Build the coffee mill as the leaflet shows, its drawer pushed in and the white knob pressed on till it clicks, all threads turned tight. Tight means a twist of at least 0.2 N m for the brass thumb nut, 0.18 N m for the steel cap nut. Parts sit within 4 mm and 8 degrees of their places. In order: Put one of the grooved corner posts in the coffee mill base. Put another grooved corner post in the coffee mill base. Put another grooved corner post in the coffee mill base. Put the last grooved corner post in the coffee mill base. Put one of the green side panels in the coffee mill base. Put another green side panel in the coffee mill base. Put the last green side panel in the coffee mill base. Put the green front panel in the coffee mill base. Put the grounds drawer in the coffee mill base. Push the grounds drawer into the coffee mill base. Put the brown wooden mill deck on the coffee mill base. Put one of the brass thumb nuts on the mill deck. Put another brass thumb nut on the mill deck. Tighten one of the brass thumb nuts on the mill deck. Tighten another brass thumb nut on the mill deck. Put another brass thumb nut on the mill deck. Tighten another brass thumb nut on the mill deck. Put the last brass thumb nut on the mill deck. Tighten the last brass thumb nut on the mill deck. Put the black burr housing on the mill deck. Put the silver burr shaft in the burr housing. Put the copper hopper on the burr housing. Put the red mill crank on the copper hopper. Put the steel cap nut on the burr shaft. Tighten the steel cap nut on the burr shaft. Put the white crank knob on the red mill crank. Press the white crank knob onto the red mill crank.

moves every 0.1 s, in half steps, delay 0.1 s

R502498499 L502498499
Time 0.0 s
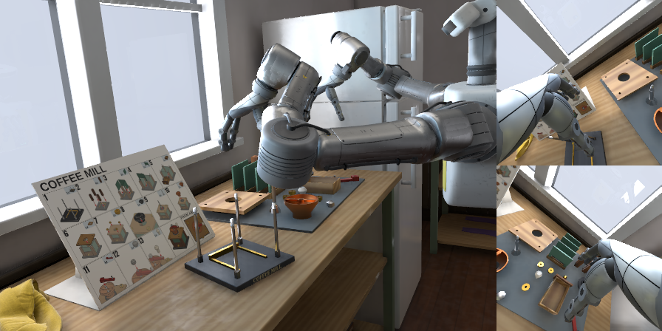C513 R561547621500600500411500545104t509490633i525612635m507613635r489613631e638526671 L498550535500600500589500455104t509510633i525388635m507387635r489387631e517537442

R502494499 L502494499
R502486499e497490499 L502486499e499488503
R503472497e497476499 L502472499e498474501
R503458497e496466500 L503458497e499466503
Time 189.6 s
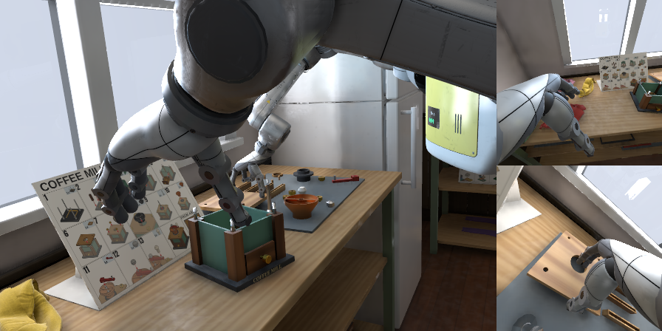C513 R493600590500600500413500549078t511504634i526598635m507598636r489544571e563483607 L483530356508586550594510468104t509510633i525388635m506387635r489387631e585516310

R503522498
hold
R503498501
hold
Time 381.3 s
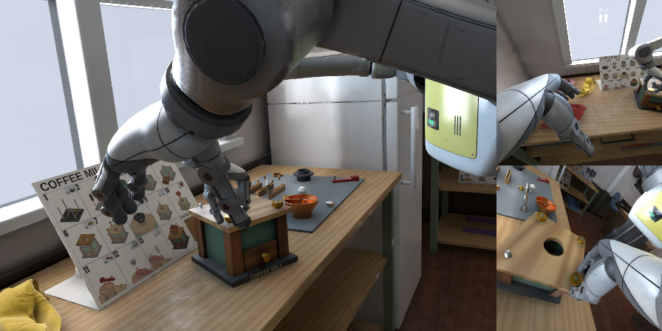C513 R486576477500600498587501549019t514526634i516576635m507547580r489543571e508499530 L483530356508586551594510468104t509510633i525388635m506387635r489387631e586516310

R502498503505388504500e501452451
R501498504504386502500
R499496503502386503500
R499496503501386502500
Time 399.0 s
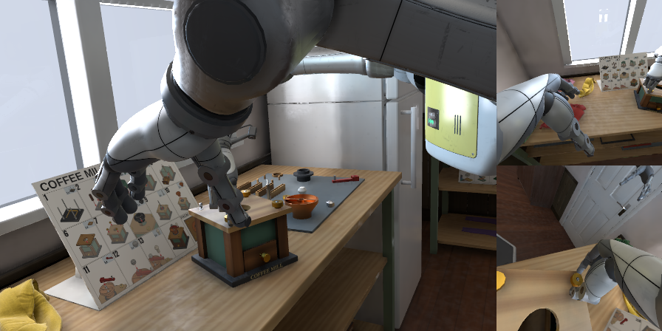C513 R486577477500600500506500400019t514526634i516575635m507547580r489543571e522498572 L483530356508586551594510468104t509510633i525388635m506387635r489387631e586516310

Rt501504500i500497500
Rt501505500i500496500
Ri500496500
Rt501504500i500496500
Rt501504500i500496500
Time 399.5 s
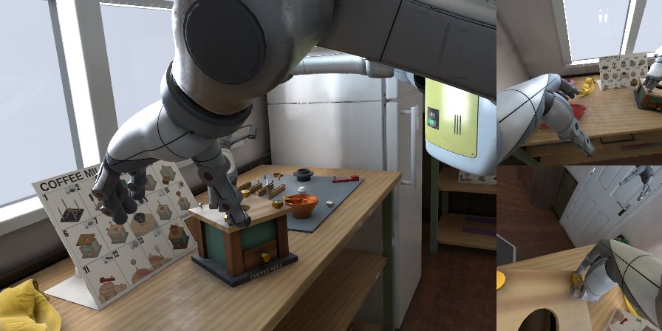C513 R486577477500600500506500400013t515530634i517571635m507547580r489543571e522498572 L483530356508586551594510468104t509510633i525388635m506387635r489387631e586516310

Rt500499500i500496500
Rt500502499
Rt502521493i503480493m500500498r500500498
Rt504537484i506466483m500500496r500500497
R502498503t506545478i509459476r500500497
Rt506544478m500500497r500500497e495478489
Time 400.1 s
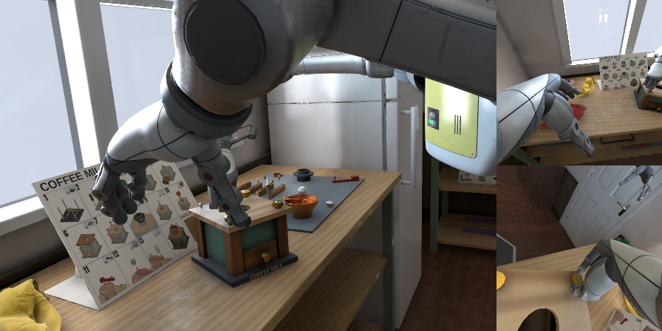C513 R485577477500600500506500400008t516532633i517567635m507547578r489543569e522498572 L483530356508586551594510468104t509510633i525388635m506387635r489387631e586516310

Rt506544478m500500497r500500497e491452479
Rt506543478m500500497r500500497e491444475
Rt506543478i509459477m500500497r500500497e491444472
Rt506543478m500500497r500501497e491442465
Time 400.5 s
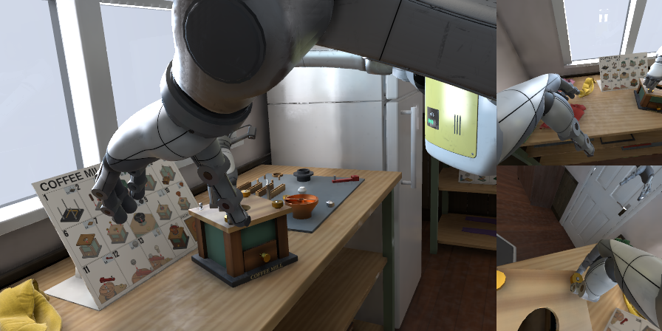C513 R486577477500600500507500400008t516533634i517567635m507547574r489543566e520490569 L483530356508586551594510468104t509510633i525388635m506387635r489387631e586516310

Rt506543478m500500497r500501497e493446464
Rt506543478m500500497e495452467
Rt506543478m500501497r500501498e495458467
Rt505543478e494458463
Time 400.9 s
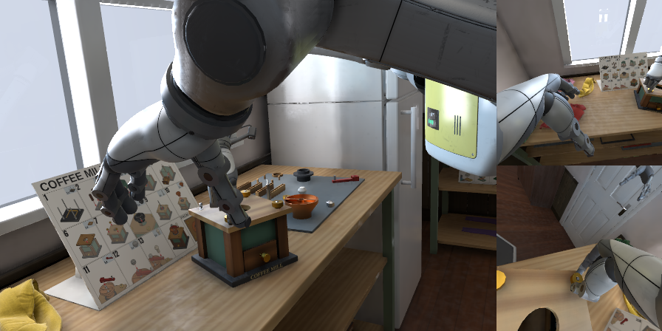C513 R486577477500600500507500400008t516533633i517567635m507547570r489544562e519478562 L483530356508586551594510468104t509510633i525388635m506387635r489387631e586516310

R501496502t505543478r500501499e496462465
Rt505543478r499502499e497464463
Rt505542478i509458476m500501499e498464461
Rt505542478e498464458
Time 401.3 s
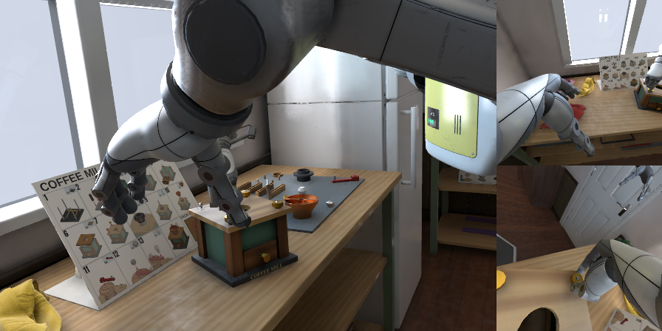C513 R486577477500600500507500400008t516534633i517568635m507548568r489546560e519469555 L483530356508586551594510468104t509510633i525388635m506387635r489387631e586516310

Rt505542478e497466456
R501496502499516503500t505542479e502480484
R501496502499538503500t505542479
R503498501500554500500t505542478
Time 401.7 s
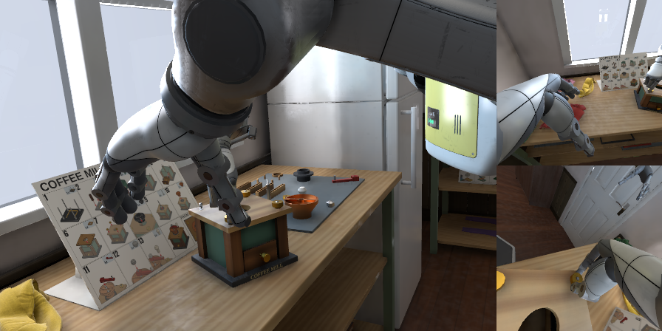C513 R486577477500600500502500400008t516534633i517568635m507549567r488547560e519463549 L483530356508586551594510468104t509510633i525388635m506387635r489387631e585516310

R504498502500560500500t505542478
R504498502500556500500t505543478
R501496502498548501500t505542479
R503496501498542501500t505542479
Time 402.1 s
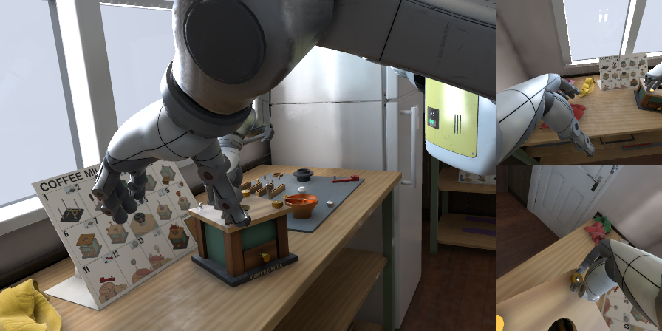C513 R486577477500600500463500407008t516534633i517568635m507549567r488547560e522472564 L483530356508586551594510468104t509510633i525388635m506387635r489387631e586516310

R503498501498540501500t505542479e502544521
R503498501498546501500t505542479
R503498501500556500500t505542479
R503498501500544500500t505542479
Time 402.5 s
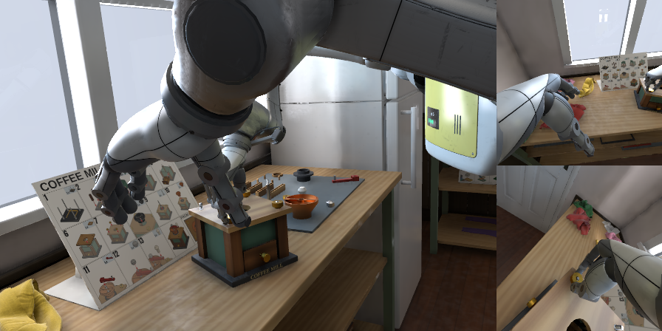C513 R486577477500600500435500424008t516534633i517568635m507549567r488547560e523482571 L483530356508586551594510468104t509510633i525388635m506387635r489387631e586516310

Rt505542479
Rt505542479
Rt505542478
Rt505542479
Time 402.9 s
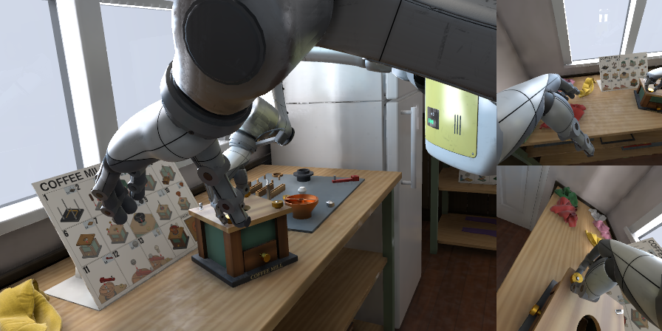C513 R486577477500600500422500437009t516534633i518568635m507549567r488547560e523486572 L483530356508586551594510468104t509510633i525388635m506387635r489387631e585516310

R503496501500506500500t505542479
R501498502500510500500t505542479
R501498502500520500500t505542478
R503498501501532502500t505543478
R503498501499528503500t505543478
